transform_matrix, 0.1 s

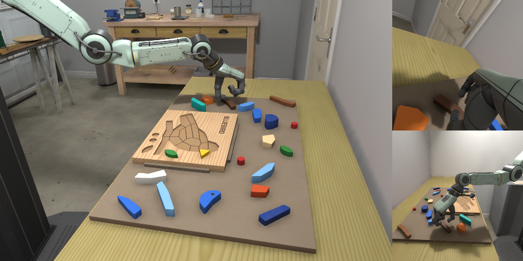R 800 200 42, 3 2 -100, 88 46 4, 19, tips 22 30 129, 23 83 131, 8 53 90, -14 48 79. Base. Camera 747 -948 509, -7 88 -47, 100 6 -4
matrix: -0.465 0.885 0.032 0.800 0.886 0.464 0.018 0.200 0.001 0.036 -0.999 0.042; gripper: 0.019; thumb: 0.022 0.030 0.129; index: 0.023 0.083 0.131; middle: 0.008 0.053 0.090; ring: -0.014 0.048 0.079
base: 0.000 0.000 0.000

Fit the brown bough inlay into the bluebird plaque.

matrix: -0.472 0.881 0.031 0.801 0.881 0.472 0.018 0.200 0.001 0.036 -0.999 0.038; thumb: 0.023 0.030 0.129; middle: 0.008 0.053 0.089
